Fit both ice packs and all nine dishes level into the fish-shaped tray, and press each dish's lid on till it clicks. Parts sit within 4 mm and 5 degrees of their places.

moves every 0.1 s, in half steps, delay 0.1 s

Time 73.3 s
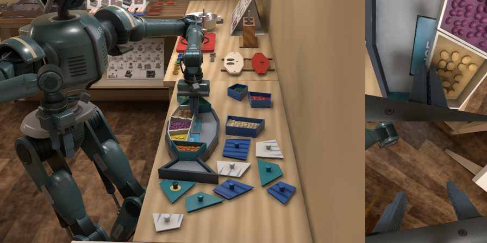C527 R409669548500600500570500429061e336626533 L502698660500600500401500514003e501638735

L499506501
hold
L500498500
hold
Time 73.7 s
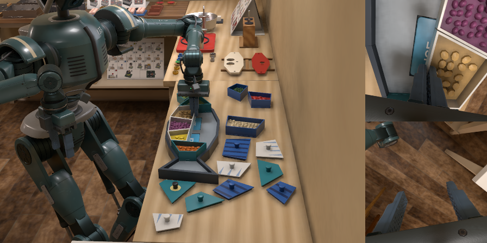C527 R409669548500600500570500429061e336626533 L502699660500600500401500514003e501638735

hold
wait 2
L500500500
L499500501500500500510
hold
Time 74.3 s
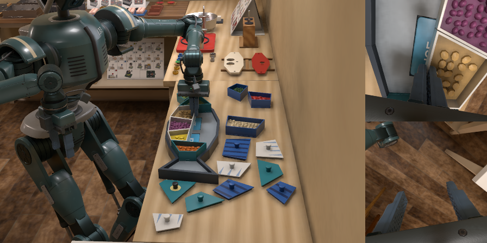C527 R409669548500600500570500429061e336626533 L502699660500600500401500514003e501638735

hold
hold
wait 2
L500480500
L504462502
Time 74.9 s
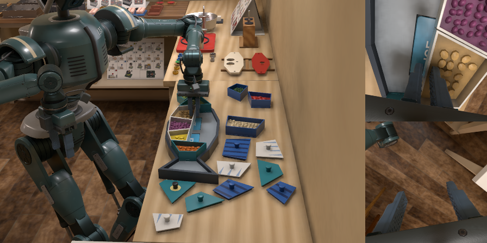C527 R409669548500600500570500429061e336626533 L502698661500600500401500514013e501638735

L517454512
L533460524500498500500
L560480543500494500500
L582498560500492500500
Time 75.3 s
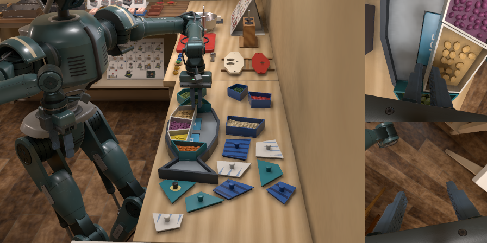C527 R409669548500600500570500429061e336626533 L507689664500600500401500513013e499634740

L593508569500490500500
L597508571500490500500
L598510572501490499500
L597510573501492499500
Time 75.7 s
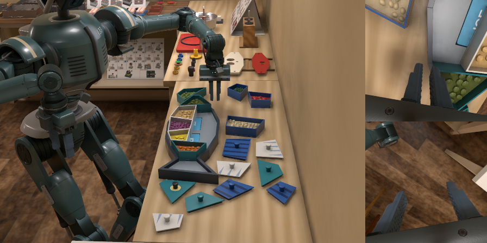C527 R409669548500600500570500429061e336626533 L527691679500600500400500505013e494632747

L596508572500492500500
L597508571499490499500
L592508565500490497500
L580510559501492499500
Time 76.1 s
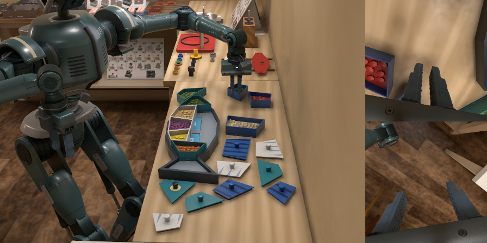C527 R409669548500600500570500429061e336626533 L547692694500600499400500498013e494632746

L555514541
L532516522501498499500
L513512507
L504506502
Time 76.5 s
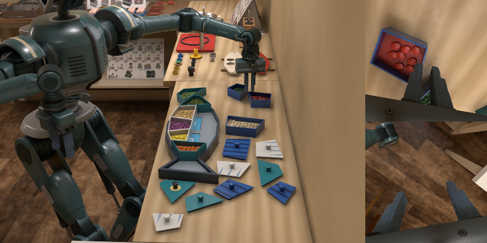C527 R409669548500600500570500429061e336626533 L558695702500600500400500495013e496634744

hold
hold
L501518501
L501536504499502499500e500502500
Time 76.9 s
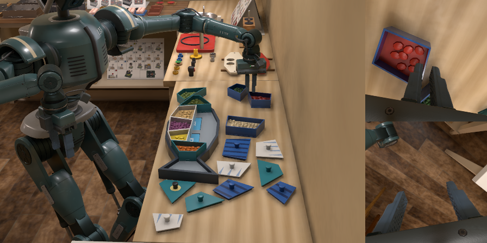C527 R409669548500600500570500429061e336626533 L558696702500600500400500495013e496634744

L501542504e501502499
L501534501
L499520499
hold
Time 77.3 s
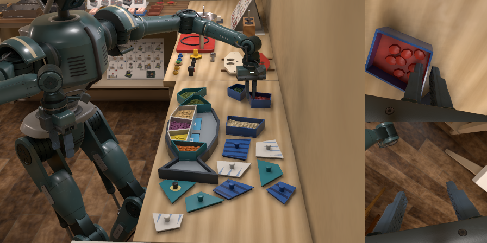C527 R409669548500600500570500429061e336626533 L558704703501600500400501496013e496635743

L500500500
L500500500500500500488
hold
hold
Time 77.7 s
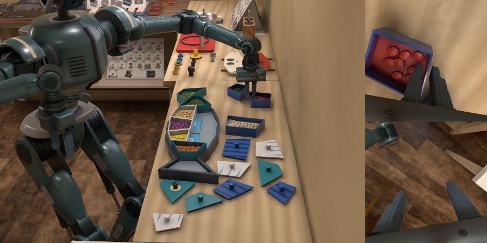C527 R409669548500600500570500429061e336626533 L558704703501600500400501496006e496635743

hold
hold
hold
L497478494500502500500
L492456486500508500500
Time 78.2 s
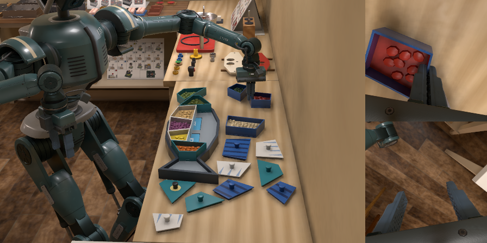C527 R409669548500600500570500429061e336626533 L558704703500600500400500496002e496635744

L474442461500524500500
L455442432500540500500
L440456411500552500500
L432472399500558500500
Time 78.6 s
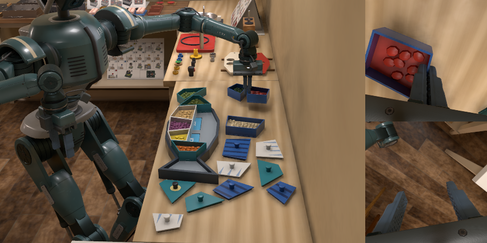C527 R409669548500600500570500429061e336626533 L551692692501600500402501518002e497633743

L429484396500562500500
L427488393500562500500
L427490393500562500500
L429490393499562501500e531504440
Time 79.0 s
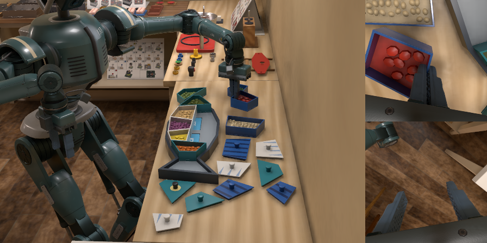C527 R409669548500600500570500429061e337626533 L536689670501600500420501560002e502635735

L429490393499562501500
L427490393500562500500
L428492395500562500500
L431492398499560501500
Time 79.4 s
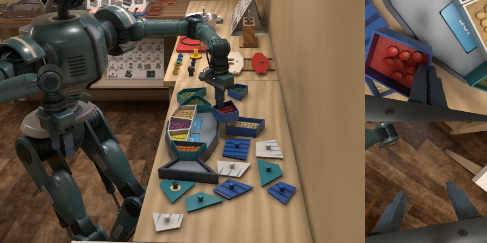C527 R409669548500600500570500429061e336626533 L521687647501600500455500590002e509636718

L439494412499552501500
L451498428500542500500
L465502448499530499500
L476506465497520500500
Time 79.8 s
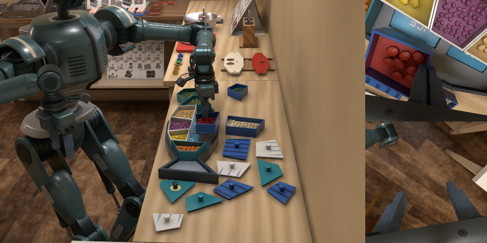C527 R409669548500600500570500429061e336626533 L509687629500600501490499600002e511638702

L486504483499510501500
hold
hold
hold
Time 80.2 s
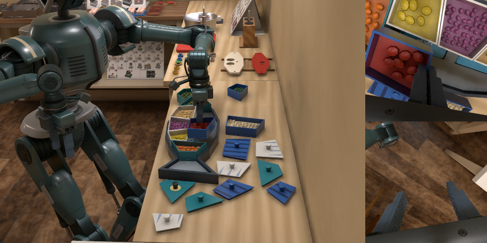C527 R409669548500600500570500429061e336626533 L506687626500600500497500600002e511638700

L503502500
L503506500499500499500
L503508500
L500510500
L500510500
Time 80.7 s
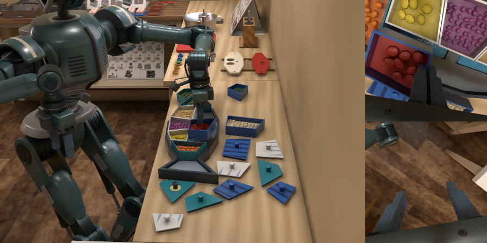C527 R409669548500600500570500429061e336626533 L507689626501600500497500600002e511639700

L500510500
L500510500
L497510500
L496510498
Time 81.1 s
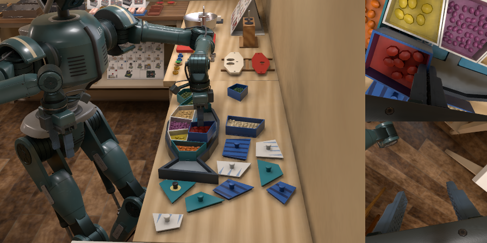C527 R409669548500600500570500429061e336626533 L506692626501600500497500600002e511640700

L496510498
L499510499
L499510499
L499510499
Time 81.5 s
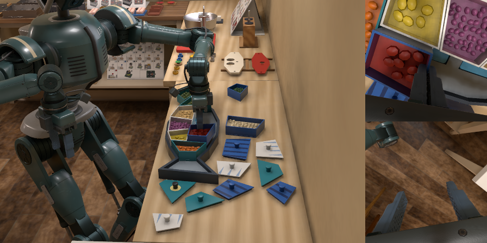C527 R409669548500600500570500429061e336626533 L506694625501600500497500600002e511641700

L500510500
L500512500
L500512500
L499510499
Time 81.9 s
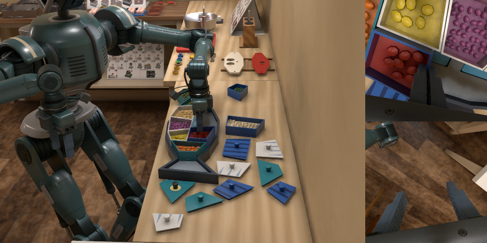C527 R409669548500600500570500429061e336626533 L506697625501600500497500600002e510642700

L500508497
L501508499
L500506500
L500504500
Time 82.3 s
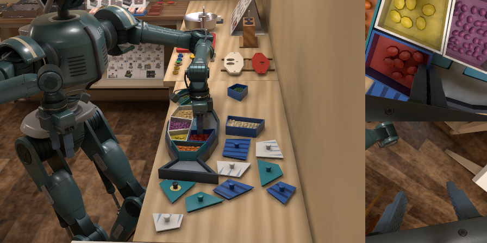C527 R409669548500600500570500429061e336626533 L506698625501600500497500600002e510643700

L500504500
L500506500
L500508500
L500500500
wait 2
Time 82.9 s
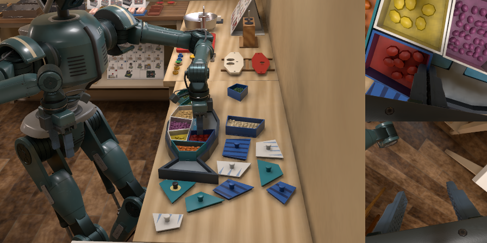C527 R409669548500600500570500429061e336626533 L506699625501600500497500600002e510643700

hold
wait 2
L500500500500500500510
hold
hold
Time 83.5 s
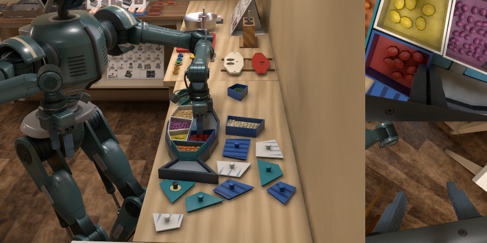C527 R409669548500600500570500429061e336626533 L506699625501600500497500600011e510643700

hold
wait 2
L500482500
L503464500
L515456505500504500500
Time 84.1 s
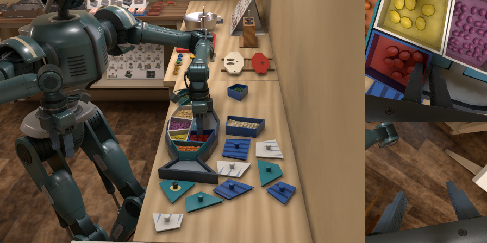C527 R409669548500600500570500429061e336626533 L506696625501600499497501600012e510642700

L531462512500510500500
L557480520500516500500
L583500529501520501500
L600512532501524501500
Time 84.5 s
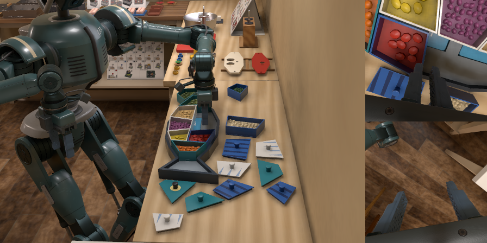C527 R409669548500600500570500429061e336626533 L515690628500600500506500600012e511639704

L604514534500528500500
L595514534500526497500
L584514531500522497500
L559516521501516499500
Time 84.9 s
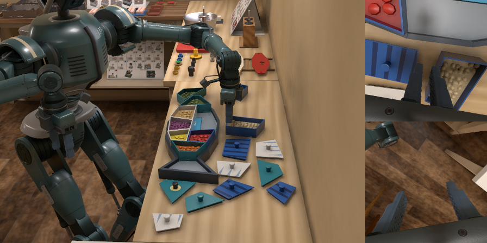C527 R409669548500600500570500429061e336626533 L536693635500600500524500597012e511638706

L532518511501510499500
L511512503
L503504500
hold
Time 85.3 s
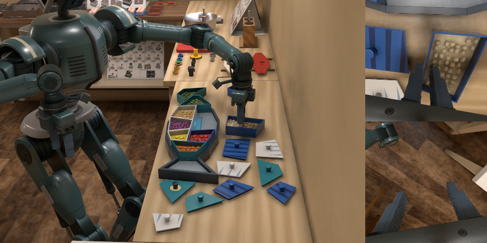C527 R409669548500600500570500429061e336626533 L542695638500600500530499595012e511639705

L500500500
L500502500
L500518500
L500536500499498501500
L500542500
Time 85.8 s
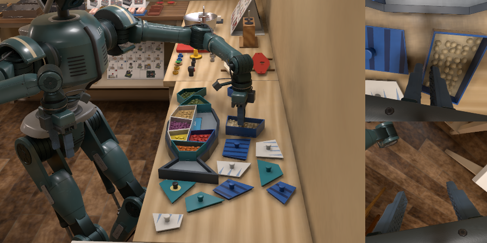C527 R409669548500600500570500429061e336626533 L542699638500600500530500596012e510640705

L500536500
L499520501
hold
L500500500
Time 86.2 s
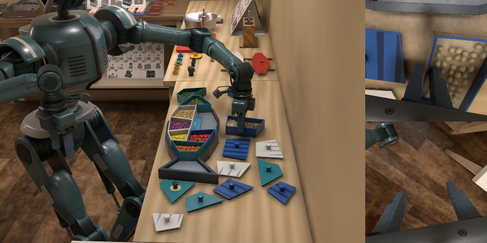C527 R409669548500600500570500429061e336626533 L542704638500600500529500596012e510642705

L500500500500500500488
hold
L500500500
hold
hold
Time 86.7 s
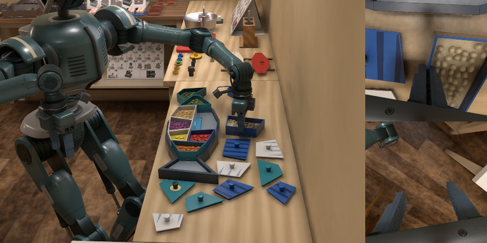C527 R409669548500600500570500429061e336626533 L542704638500600500529500596003e510642705

hold
L500478500500498500500
L497454500500494500500
L490428501500474500500
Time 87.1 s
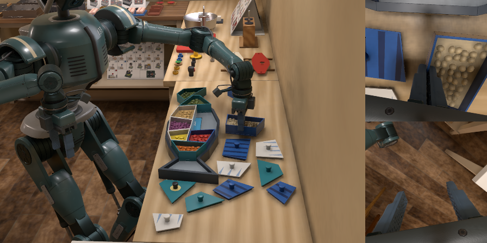C527 R409669548500600500570500429061e336626533 L542700638500600500527500596003e510640706

L480418502501452499500
L473434503501432499500
L467460503500422500500
L466478505499418501500
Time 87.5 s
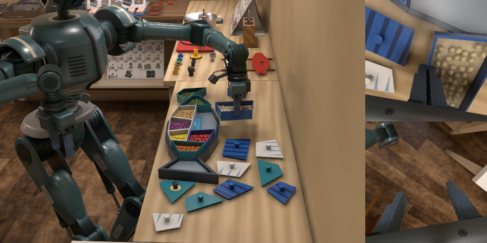C527 R409669547500600500570500429061e336626533 L537687638501600500482500598003e511636709

L464486506500416500500
L464488506501416501500
L466488505501416501500
L466490505500418500500
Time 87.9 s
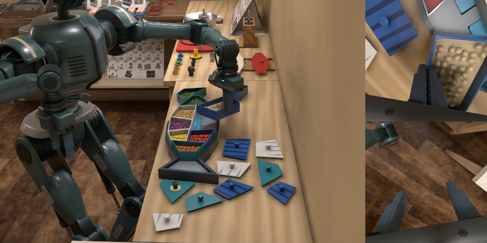C527 R409669548500600500570500429061e336626533 L529684640501600500428501569003e510636712

L466492505500420500500
L469498505500426500500e498498510
L474508505501438501500e498500507
L483518502501458501500e498506504
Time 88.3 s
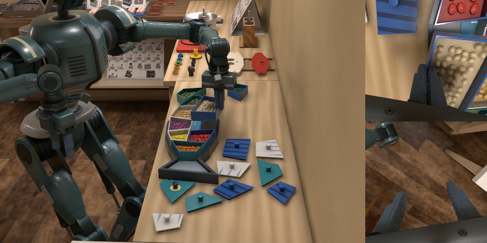C527 R409668548500600500570500429061e336626533 L523684641501600500402501522003e510637714

L490524501500476500500
L496516501500488500500
hold
hold
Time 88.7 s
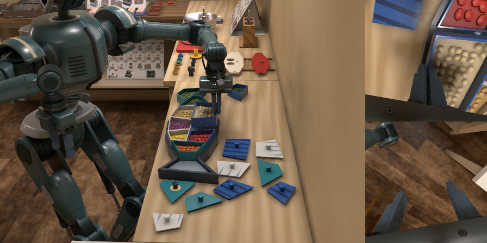C527 R409668548500600500570500429061e336626533 L521687641502600500401502510003e509638715

L499500499
L499504499500500503500
L497506497500500506500
L499508499
L499510499
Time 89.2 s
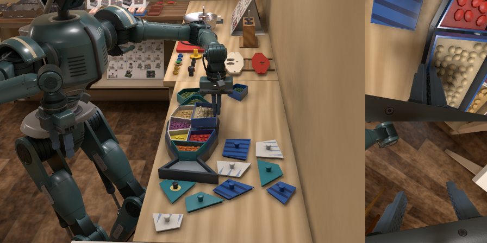C527 R409669548500600500570500429061e336626533 L521689640499600500401499510003e509639714

L499510501
L497510500
L497510500
L497510497
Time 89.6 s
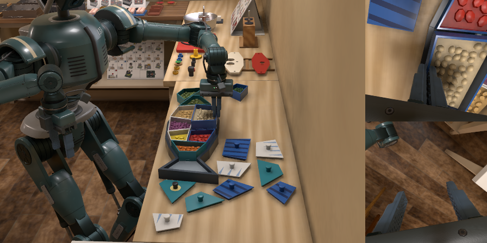C527 R409669548500600500570500429061e336626533 L521691640499600500401499510003e509640714

L497508497
L496508498
L496510498
L497510500
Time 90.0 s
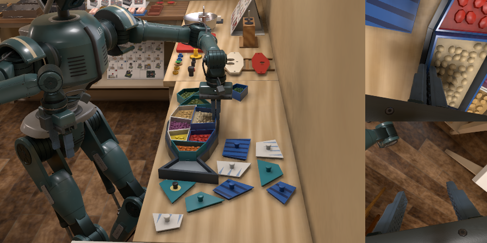C527 R409669548500600500570500429061e336626533 L520693640499600500401499510003e509641714

L499510499
L500510500
L500510500
L500510500
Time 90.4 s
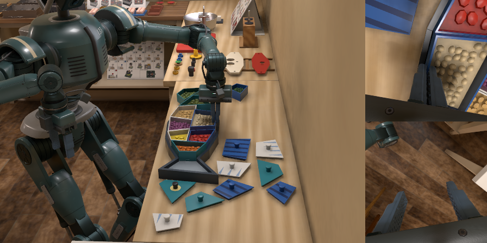C527 R409669548500600500570500429061e336626533 L520696640499600500401499510003e509642714

L500510500
L500508500
L500506500
L500504500
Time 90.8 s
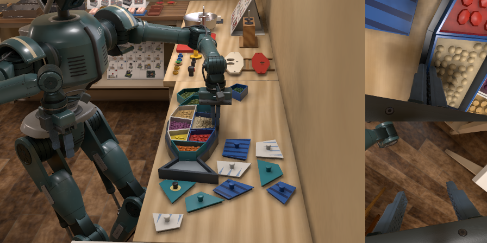C527 R409669548500600500570500429061e336626533 L520698640499600500401499510003e509643714

L500504500
L500506500
L500508500
L500498500
hold
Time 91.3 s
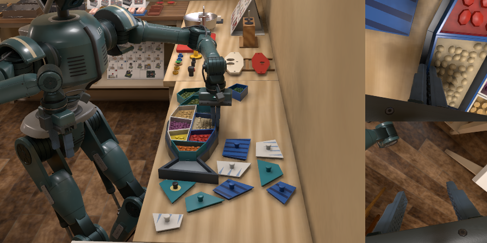C527 R409668548500600500570500429061e336626533 L520699640500600500401500510003e509643713

hold
hold
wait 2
L500500500500500500510
hold
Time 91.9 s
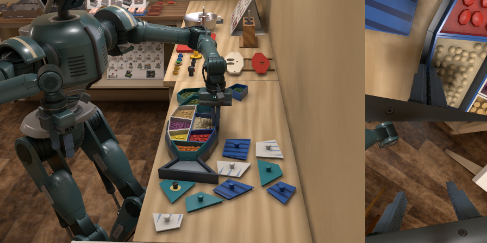C527 R409669548500600500570500429061e336626533 L520699640499600500401499510003e509643714

hold
hold
hold
hold
L500480500
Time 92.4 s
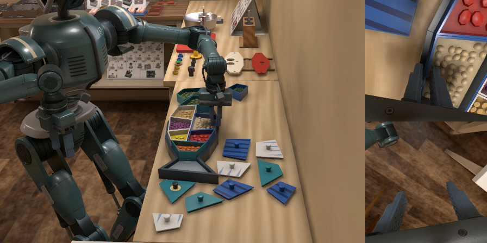C527 R409669548500600500570500429061e336626533 L520698640499600500401499510013e509643714

L501458504
L509452521500502500500
L520462544500506500500
L533482576500510500500
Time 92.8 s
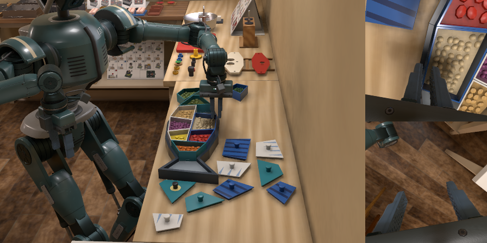C527 R409669547500600500570500429061e336626533 L522690644500600500401500512013e508639718

L542500600500512500500
L548510612500514500500
L551510615501514499500
L549510616501514499500
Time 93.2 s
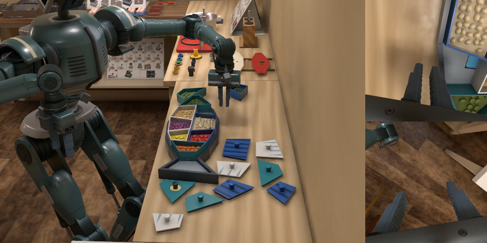C527 R409669548500600500570500429061e336626533 L532691667500600500402500522013e501636736

L549510616500514500500
L549510616500516500500
L549508616501516499500
L548508615501514499500
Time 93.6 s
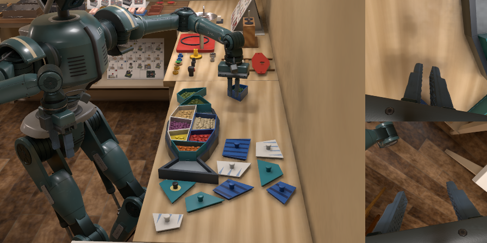C527 R409669548500600500570500429061e336626533 L542693692500600500406500533013e493632748

L551510615500514500500
L548510609500514500500
L543508597501512499500
L530506576501510499500
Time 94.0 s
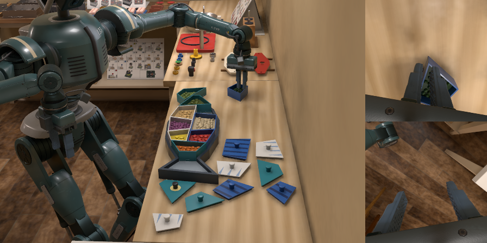C527 R409669548500600500570500429061e336626533 L552695716500600500409500542013e488630753

L520504550
L512502524
L504500507501502499500
hold
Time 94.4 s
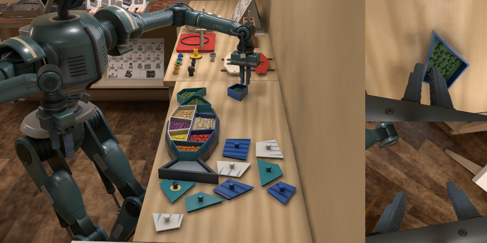C527 R409669548500600500570500429061e336626533 L555695722501600500410500544013e488630754

L500500500500500500500
hold
hold
L499520499
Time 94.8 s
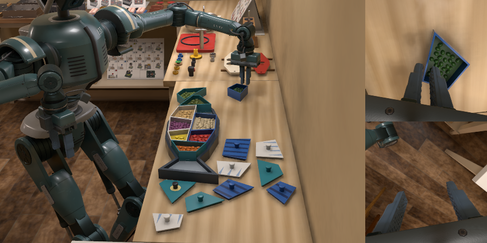C527 R409669548500600500570500429061e336626533 L555695722501600500410500544013e488630754

L497538500
L497544500
L500536500
L500522500
